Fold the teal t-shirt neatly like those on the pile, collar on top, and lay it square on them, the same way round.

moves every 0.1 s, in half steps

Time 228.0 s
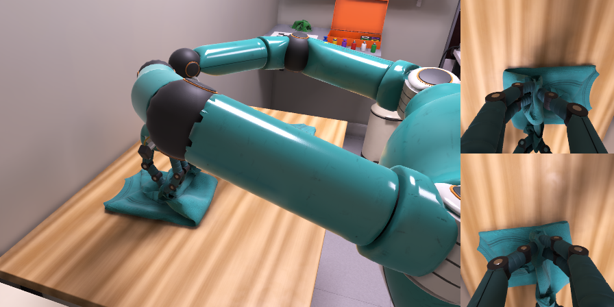C529 R477622454500600500594500467001t500493645i512510647m488513645e544564490 L468619424500600500406500533003t500508645i512489647m488486646e489547353

hold
hold
hold
R494500501 L494500501
R490500502 L486500503
R484500504 L481502505
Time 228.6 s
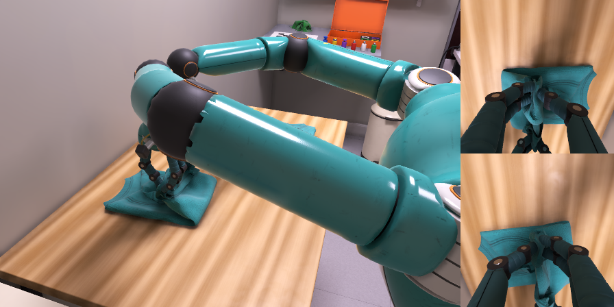C529 R476622454500600500594500467001t500493645i512510647m488513645e543564490 L466619424500600500406500533003t500508645i512489647m488486646e489547354

R481502505 L479502505
R481502505 L477504507
R481502507 L477506507
R481504507 L477506506
R481506505 L477508506
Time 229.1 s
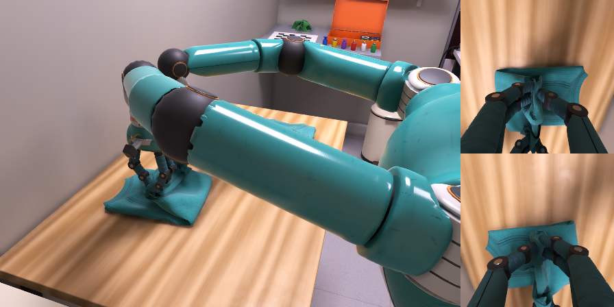C529 R471623455500600500594500467001t500493645i512510647m488513645e540565486 L460620426500600500406500533003t500508645i512489647m488486646e490550358

R481510505 L479512507
R482512504 L482514504
R487510505 L486512503
R490506502 L490510502
L494506501
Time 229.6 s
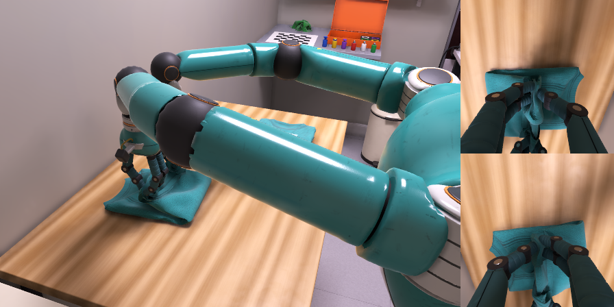C529 R467625456500600500595500467001t500493645i512510647m488513645e538567483 L456623427500600500406500533003t500508645i512489647m488486646e490554361

hold
R500500500
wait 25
R496504501 L498506500500500502500
R490510502500500502500e499498496 L494512501501500504500
R488514503501500506500 L494518501501500504500
